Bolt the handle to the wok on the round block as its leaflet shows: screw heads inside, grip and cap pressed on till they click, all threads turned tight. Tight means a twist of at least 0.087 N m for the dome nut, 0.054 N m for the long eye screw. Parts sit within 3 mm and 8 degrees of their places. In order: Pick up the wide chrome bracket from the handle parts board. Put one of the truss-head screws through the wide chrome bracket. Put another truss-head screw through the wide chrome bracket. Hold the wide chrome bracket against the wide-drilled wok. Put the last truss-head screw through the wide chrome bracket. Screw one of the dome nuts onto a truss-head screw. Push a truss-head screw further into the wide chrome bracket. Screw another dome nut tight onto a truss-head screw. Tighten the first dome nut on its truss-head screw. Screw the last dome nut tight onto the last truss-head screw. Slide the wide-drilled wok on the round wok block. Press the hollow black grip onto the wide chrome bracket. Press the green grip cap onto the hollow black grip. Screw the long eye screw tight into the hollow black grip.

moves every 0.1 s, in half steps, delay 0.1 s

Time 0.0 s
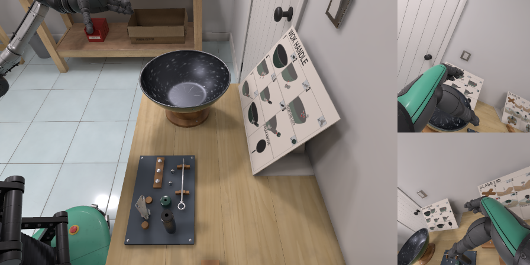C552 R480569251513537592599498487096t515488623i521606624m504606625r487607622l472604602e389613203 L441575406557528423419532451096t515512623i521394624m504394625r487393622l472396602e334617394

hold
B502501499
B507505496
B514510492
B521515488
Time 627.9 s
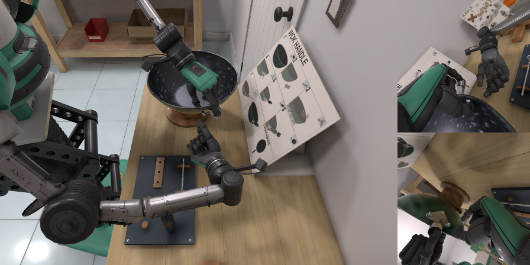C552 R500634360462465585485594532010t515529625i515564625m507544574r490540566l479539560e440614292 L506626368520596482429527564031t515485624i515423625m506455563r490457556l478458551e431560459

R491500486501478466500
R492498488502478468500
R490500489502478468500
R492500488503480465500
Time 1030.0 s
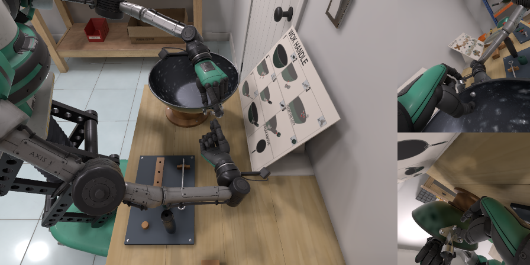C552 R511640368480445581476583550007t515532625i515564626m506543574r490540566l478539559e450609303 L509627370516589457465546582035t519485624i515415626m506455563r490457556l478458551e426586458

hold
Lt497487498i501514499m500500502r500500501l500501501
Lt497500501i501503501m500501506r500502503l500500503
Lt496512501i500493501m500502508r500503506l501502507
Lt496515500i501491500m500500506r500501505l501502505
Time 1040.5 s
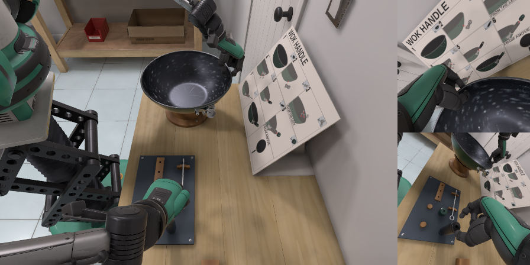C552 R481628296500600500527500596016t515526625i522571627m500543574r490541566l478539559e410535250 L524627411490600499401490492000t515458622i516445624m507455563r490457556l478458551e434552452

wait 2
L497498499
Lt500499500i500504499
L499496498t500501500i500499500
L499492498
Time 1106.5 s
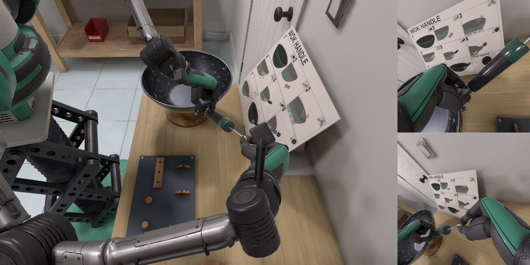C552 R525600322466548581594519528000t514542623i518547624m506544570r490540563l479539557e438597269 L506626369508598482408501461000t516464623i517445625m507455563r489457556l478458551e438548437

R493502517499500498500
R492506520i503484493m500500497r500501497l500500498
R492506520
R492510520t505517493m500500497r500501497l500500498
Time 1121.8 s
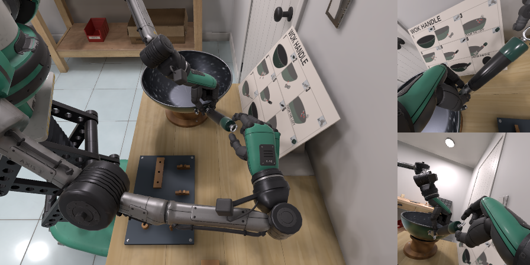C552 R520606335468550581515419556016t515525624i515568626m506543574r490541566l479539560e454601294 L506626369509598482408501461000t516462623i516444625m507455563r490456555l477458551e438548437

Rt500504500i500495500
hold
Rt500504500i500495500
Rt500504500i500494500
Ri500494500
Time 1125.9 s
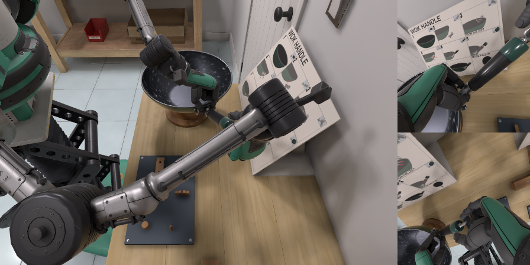C552 R520606335466549580526587458022t516519624i519568625m507543573r490540561l478539557e454584277 L506626369509598482408501461000t516462623i516445625m507455563r490456555l477458551e438548437

Ri497501500
Rr500500502
Rl501500501
Rr500499501
Rt500499500
R500500500507490483500
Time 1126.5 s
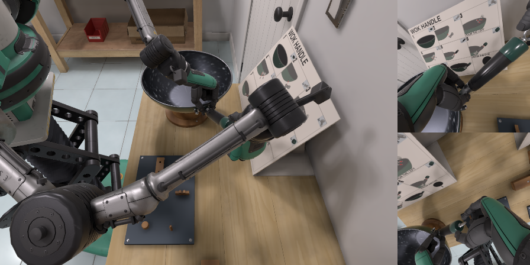C552 R520606335466549580525587458018t516524624i515570625m507544574r490541566l479539559e454584277 L506626369509598482408501461000t516462623i516445625m507455563r490456555l477458551e438548437

R500500500520474455500
R499498498529462435500
R496498497530456428500
R497498499531456425500
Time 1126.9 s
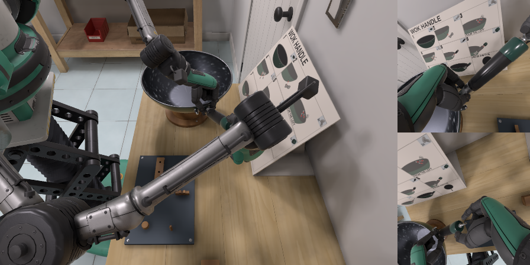C552 R521606336466548581553581474019t516523624i515570625m507544574r490540566l479539559e448586271 L506626369509598482408501461000t516462623i516445625m507455563r490456555l477458551e438548437

R499498498532458427500
R501498497532458427500
R502500499532458427500
R499502498522468445500
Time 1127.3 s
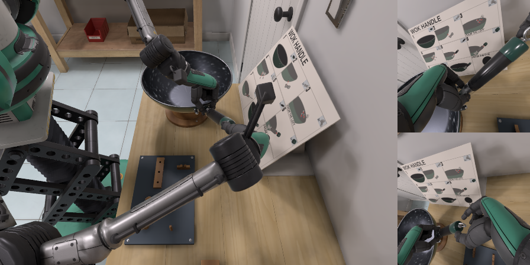C552 R520606335465549580589544512019t516523624i515570625m507544574r490540566l479539559e437591264 L506626369509598482408501461000t516462623i516445625m507455563r490456555l477458551e438548437

R497504499511486472500
R497504499504496494500
hold
hold
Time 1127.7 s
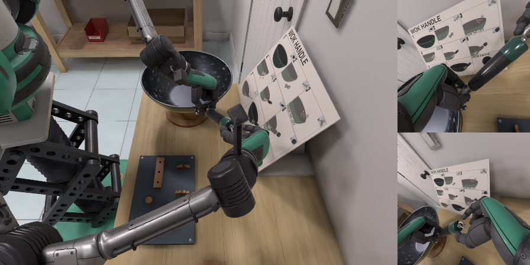C552 R520606335466549580594519528019t516523624i515570625m507544574r490540566l479539559e434597266 L506626369509598482408501461000t516462623i516445625m507455563r490456555l477458551e438548437

hold
Rt500502500i500497500
Rt500504500i500495500
hold
Rt499503500i500495500
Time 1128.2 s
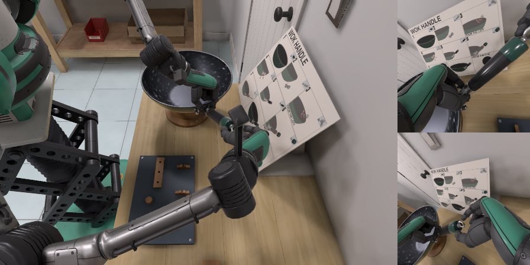C552 R520606335465549580594520529014t516526624i515566625m507544574r490540566l479539559e434597266 L506626369509598482408501461000t516462623i516445625m507455563r490456555l477458551e438548437

Rt499503500i500495500
Ri500495500
Rt500503500i500495500
Rt500503500i501495500
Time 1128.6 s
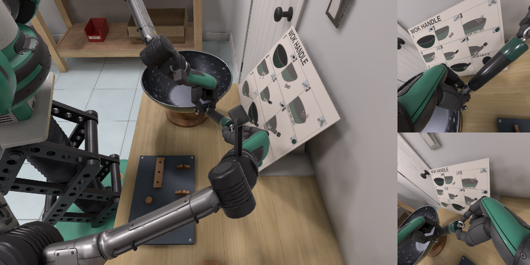C552 R520606335465549580594520529008t515529624i515560626m507544574r490540566l479539559e434597266 L506626369509598482408501461000t516462623i516445625m507455563r490456555l477458551e438548437

Rt500503500i501495500
Rt500503500i501495500
Rt500503500i500495500
Rt500503501i500495500
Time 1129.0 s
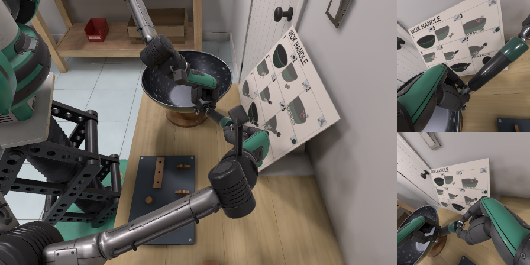C552 R520606335465549580594520529002t515533624i516555626m507544574r490540566l479539559e434597266 L506626369509598482408501461000t516462623i516445625m507455563r490456555l477458551e438548437

Rt500504500
Rt500504500i500499499
R498498501498504505500t500506500
R499498503487520533500
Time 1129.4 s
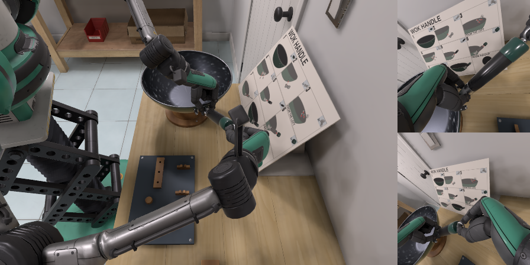C552 R520606335465549580594520528000t515537624i517551626m507544574r490540566l479539559e434597266 L506626369509598482408501461000t516463623i516445625m507455563r490456555l477458551e438548437

R499498503475536559500t500505500
R499498503468544573500t500505498i501493498
R498500501467546576500t502511495i503486494m500500498r500500498l500500498
R498500501467546576500t503515493i504482492m500500497r500500497
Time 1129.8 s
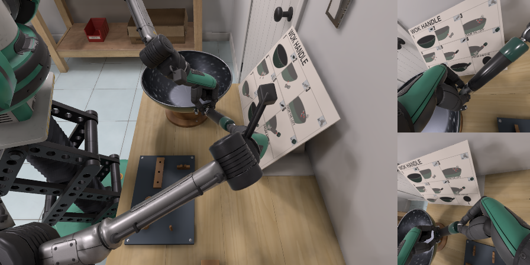C552 R520606335466548580581559499000t514540624i517550625m507544574r490540566l479539559e438589264 L506626369509598482408501461000t516463623i516445625m507455563r490456555l477458551e438548437

R499498503466544576500t503514495i502485493m500500497l500500497
R500498504466544576500t503514495i500485493m500500497r500500497
R500498504467544576500t505515494i503485493m500500497r500500497l501501498
R498500505468544577500t506517494i503483492m500500497l501501498e561462562
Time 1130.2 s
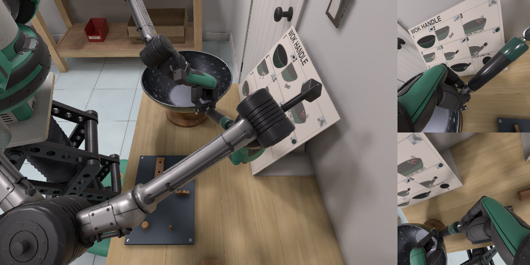C552 R520606335466549580534586461000t513541623i518547624m507544570r490540562l479539556e450585272 L506626369509598482408501461000t516462623i516445625m507455563r490456555l477458551e438548437

R498498505469540570500t506518493i502483491m500500497r500500497l501501498e552448553
R497498504481524543500i503482491m500500497l500500498
R497498504493508517500t507518493m500500497r500501497l500500498
hold
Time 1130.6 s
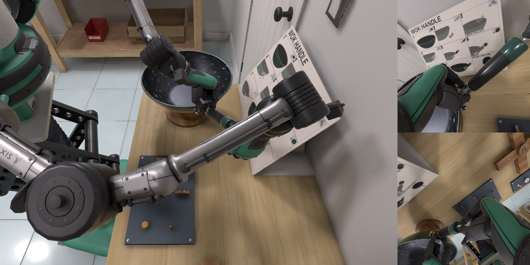C552 R520606335466550580488582444000t513541623i518547624m507544566r490540559l479540553e461577283 L506626369509598482408501461000t516462623i516445625m507455563r490456555l477458551e438548437

Rm500500497l500501498
Rt505513495i502487494m500500499
Rt502504499i501496499m500500501l500500501
Rt500499500i500501500r500500501
Rt500499500i499501500
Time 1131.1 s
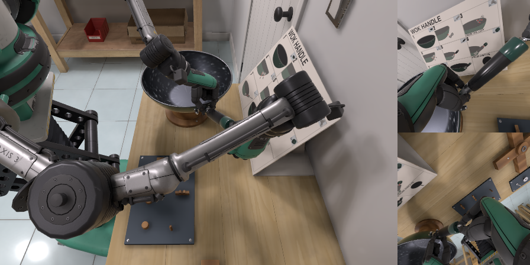C552 R520606335465550580488582444000t512540624i518548625m507544565r490541558l478541553e461577283 L506626369509598482408501461000t516462623i516445625m507455563r490456555l477458551e438548437

Rt501496500i499506500m500500502r500500502l500500501
Rt501495500i499506500r500499502
Rt502489500i498513500m500499504r500500503l501499503
Rt502486501i498520500m500500505r500500503l501498503
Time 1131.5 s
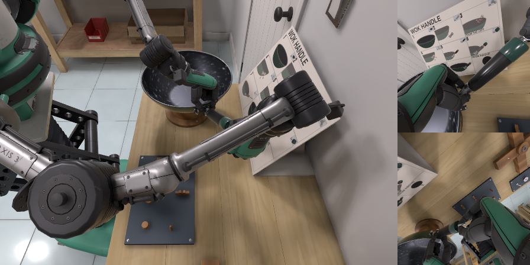C552 R520606335465549580488582444000t513536624i517553624m507544567r491541560l478541554e461577283 L506626369509598482408501461000t516463623i516445625m507455563r490456555l477458551e438548437

Ri498521500m500500505r499500504l501498503
Ri499510500m499500504r499500503l500499502
Ri500501501r500500502l500500502
Rm500500502r500500502
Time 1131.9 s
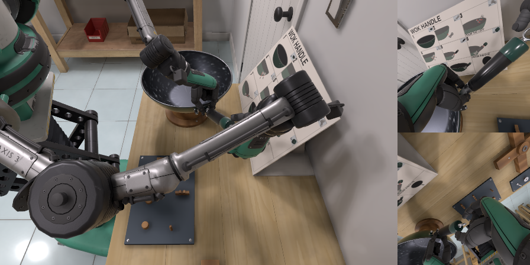C552 R520606335465549580488582444019t515524625i515572625m506543573r490541564l479539558e461577283 L506626369509598482408501461000t516462623i516445625m507455563r490456555l477458551e438548437

R500498500503496492500l500500501e493494486
R500498500517478461500l500500501e471492449
R499498498531458430500r500500501
R498498496537448416500
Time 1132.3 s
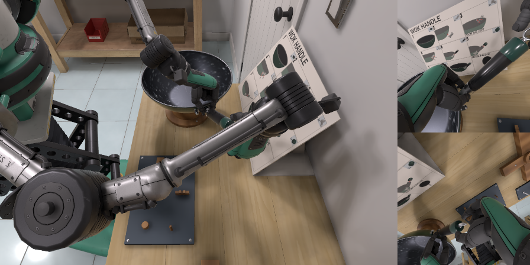C552 R520607335465549580517587454019t515523625i515571626m507543574r490540566l479539559e455577275 L506626369509598482408501461000t516462623i516445625m507455563r490456555l477458551e438548437

R499498498537446411500
R500498500539444410500
R499498498539444410500
R499498498539446410500
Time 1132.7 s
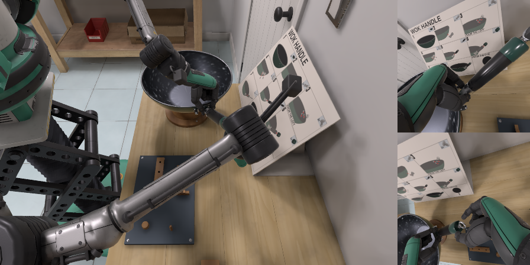C552 R520607336464549579571569490019t515523625i515571626m507543574r490540566l479539559e445578264 L506626369509598482408501461000t516462623i516445625m507455563r490456555l477458551e438548437

R501498497539448410500
R501498497539448410500
R502500499539448410500
R502500499539446410500
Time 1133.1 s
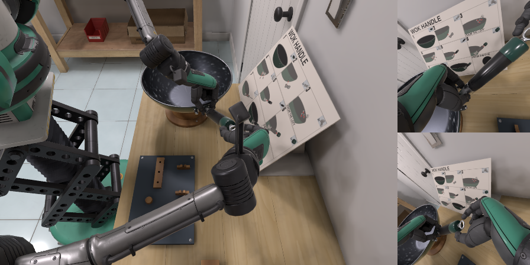C552 R520606335464550579593512535019t515523625i515571626m507543574r490540566l479539559e436581259 L506626369509598482408501461000t516462623i516445625m507455563r490456555l477458551e438548437

R502502499540446412500
R500502500540446412500
R498502501540446412500
R497500504538444413500
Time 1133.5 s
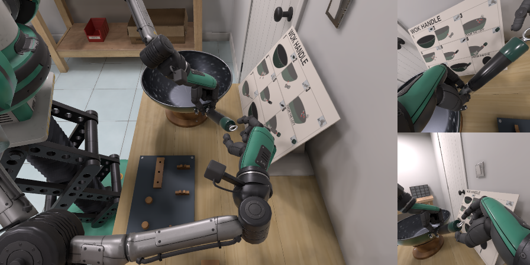C552 R520606335466551579553441561019t515523625i515570626m507544574r490540566l479539559e444600277 L506626369509598482408501461000t516462623i516445625m507455563r490456555l477458551e438548437

R498500505534448419500
R498498505522466449500
R497498504508486480500
hold
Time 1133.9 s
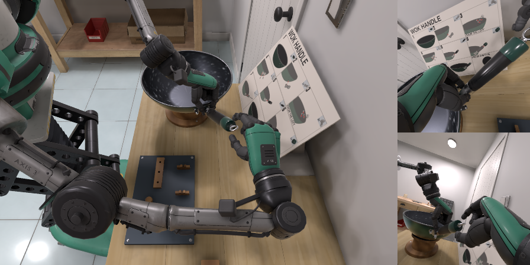C552 R520607335466550579512418557019t515523625i515570626m507544574r490540566l479539559e456597290 L506626369509598482408501461000t516462623i516445625m507455563r490456555l477458551e438548437

R497498499
hold
hold
Rt500505500i499495500
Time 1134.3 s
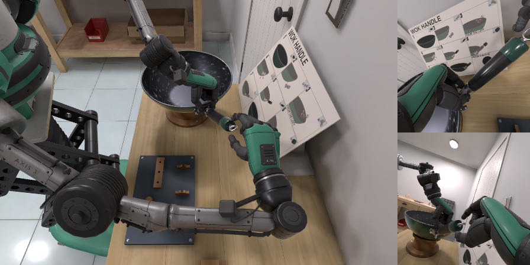C552 R520606335466551579511419557019t515523625i515570626m507544574r490540566l479539559e456597290 L506626369509598482408501461000t516462623i516445625m507455563r490456555l477458551e438548437

Rt500506500
Ri500494500
Rt500505500i501493500
Rt500505500i501494500
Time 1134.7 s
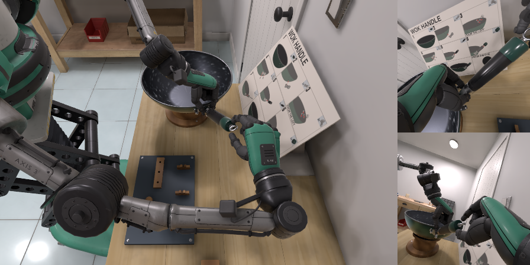C552 R520606335466551579511419557011t515529625i515565626m507544574r490540566l479539559e456597290 L506626369509598482408501461000t516462623i516445625m507455563r490456555l477458551e438548437

Ri501494500
Rt500505500i501494500
Rt500505500i500494500
Rt500505500i500494500
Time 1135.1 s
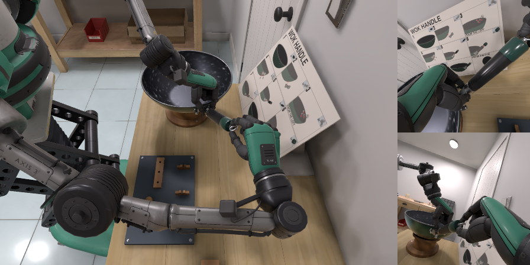C552 R520606335466551579511419557000t515535625i516557626m507544574r490540566l479539559e456597290 L506626369509598482408501461000t516463623i516445625m507455563r490456555l477458551e438548437

Rt500505500i500499500
R499500498495508513500t500506500i500500499
R499500498481528544500t501506498i502490497e447522441
R499500498468546573500t501507497i502490497m500500498r500500498l500501498
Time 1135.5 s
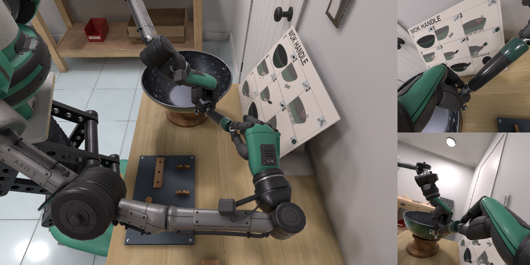C552 R520606335466550579526424560000t515540625i516553626m507544574r490540566l479539559e452599285 L506626369509598482408501461000t516463623i516445625m507455563r490456555l477458551e438548437

R497498499464554586500m500500497r500500497
R497498499465556588500t502511497i501491497m500500497l501501498e427468400
R499498498464558586500t502513497m500500497r500500497l501501498
R500498500462558587500t503514496i501491497m500500497l500500498
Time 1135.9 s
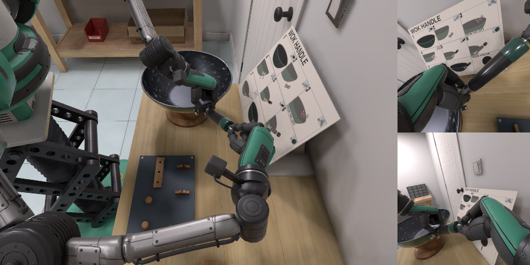C552 R520606335465550579576466555000t514540624i517549625m507544571r490540563l479540557e440597270 L506626369509598482408501461000t516463623i516445625m507455563r490456555l477458551e438548437

R498498501462556587500t503515495i502489496m500500497r500500497l500500498
R498498501464556586500t504514495i503486494m500500497r500501498l500500498
R499498503464556586500t503515494i503484493r500501498
R499498503462556587500t503517494i503483493m500501498r500501498l500501498
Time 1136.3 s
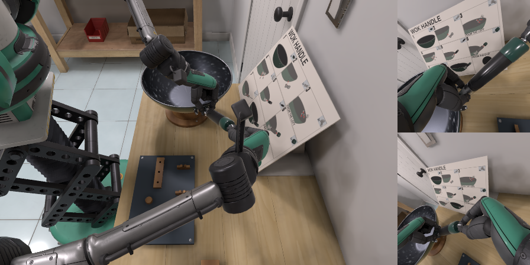C552 R520606335465550580592532520000t513541624i517549625m507544567r490541560l479540555e436580258 L506626369509598482408501461000t516463623i516445625m507455563r490456555l477458551e438548437

R501498502461556590500t504518493m500501498
R501500502461556590500t504519493i503483492r500501498
R501500502460556588500t505520492i503482491m500500498l500501499
R499500503460554588500t506521492i503481491r500501498l500501499
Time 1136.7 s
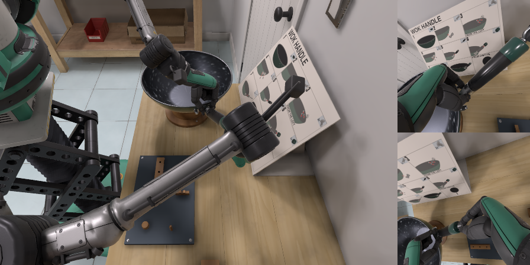C552 R520607335467550580546583468000t511542624i518547624m507545565r490542558l478541553e448578267 L506626369509598482408501461000t516463623i516445625m507455563r490456555l477458551e438548437

R497498504463554589500e573486583
R497498504467546576500e561474573
R497496504481526544500
Rt508521492m500501499r499501499l500500499
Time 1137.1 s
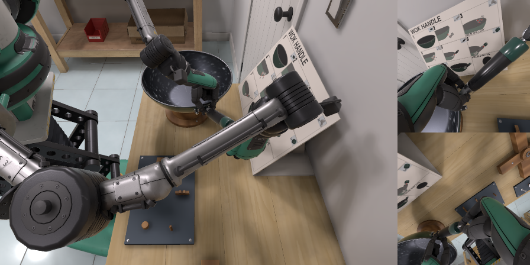C552 R520607335467551580492582444000t511543624i517547624m507545564r490543557l478542552e459575279 L506626369509598482408501461000t516463623i516445625m507455563r490456555l477458551e438548437

Rt508519493i503483492
R497498504500498500500t508513495i502489495m500500499 Lt503469484
R499498503t505507498i501494498
Rt500501500i500499500
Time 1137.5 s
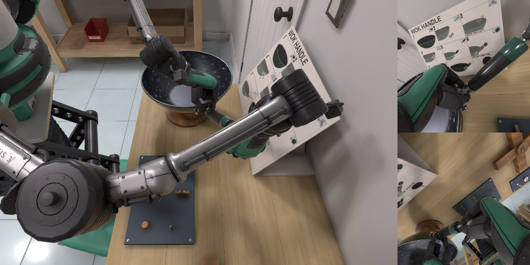C552 R520606335467551579489582443000t512543624i518548625m507545563r489543556l478542551e460574281 L506626369509598482408501461000t516463623i516445625m507455563r490456555l477458551e438548437

R499500503t499499500i499500500m500500501l500500501
Rt500499500
Rt501498499i500501500
Rt501498500i500502501r501500500
Rt502492500i499510500m500499503r500500502l501499502
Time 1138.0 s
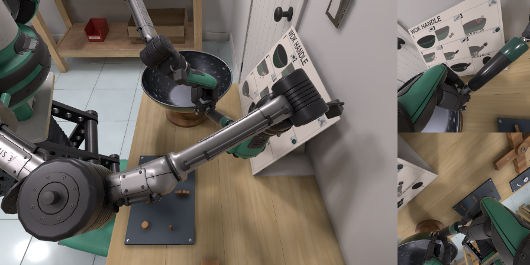C552 R520606335467551579489582443000t510540624i517549625m507545564r489543556l477542552e460574281 L506626369509598482408501461000t516463623i516445625m507455563r490456555l477458551e438548437

Rt504485500i498519500m500499505r501497504l501499503
Rt504481500i498525498m500500506r500496505l501498505
Rt503488500i498521498r500498506
Rt501496500i499507500m500501503l500500503
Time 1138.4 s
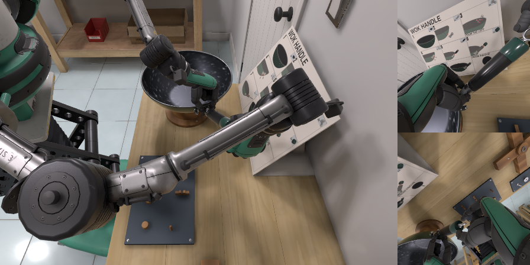C552 R520606335466551579489582443021t514522624i515573624m507544570r490540562l478540556e460574281 L506626369509598482408501461000t516463623i516445625m507455563r490456555l477458551e438548437

Ri500498501m500499504r500501503l500500502
Ri500495502r500500502
Rm500500502r500500502
Rm500500501l501500501
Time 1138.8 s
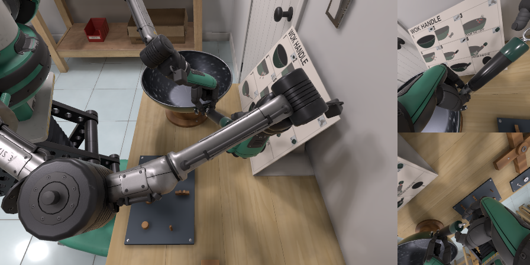C552 R520606335466551579489582443020t515523624i515571625m507543573r490540565l478540558e460574281 L506626369509598482408501461000t516463623i516445625m507455563r490456555l477458551e438548437

Ri500499500
R500500500505492487500l501499501
R500500500519472456500
R499498498532454427500
R498496496536446414500
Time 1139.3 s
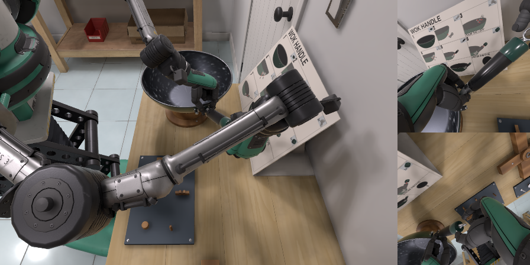C552 R520607336466551579513586451019t515523624i515570626m507544574r490540566l479539560e454576273 L506626369509598482408501461000t516463623i516445625m507455563r490456555l477458551e438548437

R497496499536444409500e424494421
R498496501536444409500
R499496498537446411500
R501498497536448414500
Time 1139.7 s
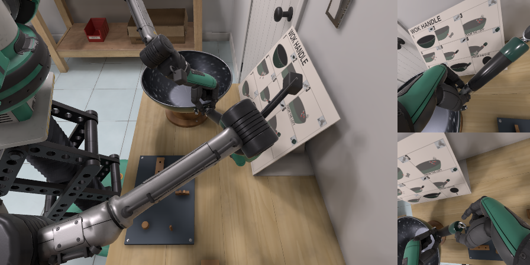C552 R520606336466551579569570484019t515523624i515570626m507544574r490540566l479539560e443575262 L506626369509598482408501461000t516463623i516445625m507455563r490456555l477458551e438548437

R501498497536448414500
R502500499536448414500e476552501
R501500497537448411500
R500504496537446411500
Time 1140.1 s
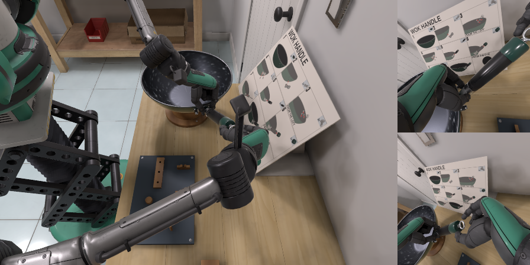C552 R520606336466552579594517529019t515523624i515570626m507544574r490540566l479539560e435578258 L506626369509598482408501461000t516463623i516445625m507455563r490456555l477458551e438548437

R501502497537446411500
R501502502538444413500
R499500503538444413500
R497500504537442411500
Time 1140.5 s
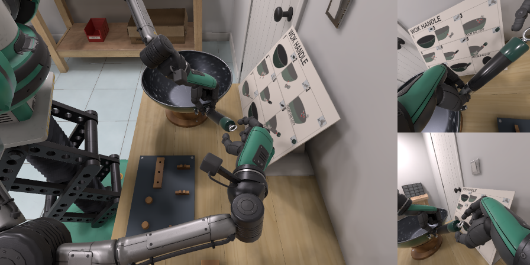C552 R520606335468552579566452558019t515523624i515570626m507544574r490540566l479539560e439597270 L506626369509598482408501461000t516463623i516445625m507455563r490456555l477458551e438548437

R498500505533448422500
R498498505520468455500
R497496504507488483500
hold
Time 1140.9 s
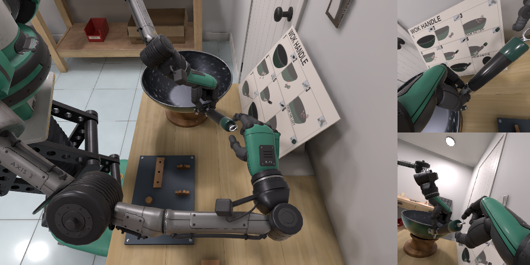C552 R520607335468551580512418556019t515523624i515570626m507544574r490540566l479539560e454597288 L506626369509598482408501461000t516463623i516445625m507455563r490456555l477458551e438548437

hold
hold
Ri500498500
Rt500504501i500494500
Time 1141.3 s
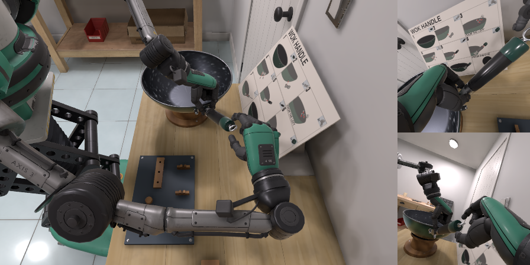C552 R520606335468551580511418556019t515523624i515570626m507544574r490540566l479539560e454597288 L506626369509598482408501461000t516463623i516445625m507455563r490456555l477458551e438548437

hold
Rt500504500i500494500
Rt500506500i500494500
Rt500506500i501494500
